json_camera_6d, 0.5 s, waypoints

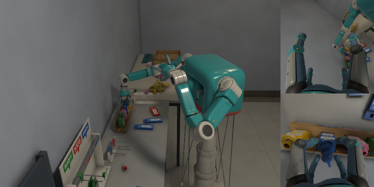R -124 78 2200, 4 90 43, -71 33 -62, 60, tips 0 -37 123, 37 0 123, 0 37 123, -36 0 123. L 138 -148 1545, -27 -34 90, 95 5 30, 126, tips 0 73 123, 73 0 123, 0 -73 123, -73 0 123. Base. Camera 1956, -5 -90 -43
{"right": {"position": [-0.124, 0.078, 2.200], "rotation": [0.705, 0.279, -0.652, -0.708, 0.330, -0.624], "gripper": 0.060, "thumb": [0.000, -0.037, 0.123], "index": [0.037, 0.000, 0.123], "middle": [0.000, 0.037, 0.123], "ring": [-0.036, 0.000, 0.123]}, "left": {"position": [0.138, -0.148, 1.545], "rotation": [0.148, -0.940, -0.307, 0.952, 0.051, 0.303], "gripper": 0.126, "thumb": [0.000, 0.073, 0.123], "index": [0.073, 0.000, 0.123], "middle": [0.000, -0.073, 0.123], "ring": [-0.073, 0.000, 0.123]}, "base": [0.000, 0.000, 0.000]}

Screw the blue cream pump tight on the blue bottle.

{"right": {"position": [-0.123, 0.077, 2.201], "rotation": [0.972, -0.135, 0.192, 0.231, 0.409, -0.883], "gripper": 0.059, "thumb": [0.000, -0.035, 0.123], "index": [0.035, 0.000, 0.123], "middle": [0.000, 0.035, 0.123], "ring": [-0.034, 0.000, 0.123]}, "left": {"position": [0.137, -0.147, 1.545], "rotation": [0.148, -0.940, -0.307, 0.952, 0.051, 0.303], "gripper": 0.126, "thumb": [0.000, 0.073, 0.123], "index": [0.073, 0.000, 0.123], "middle": [0.000, -0.073, 0.123], "ring": [-0.073, 0.000, 0.123]}, "base": [0.000, 0.000, 0.000]}
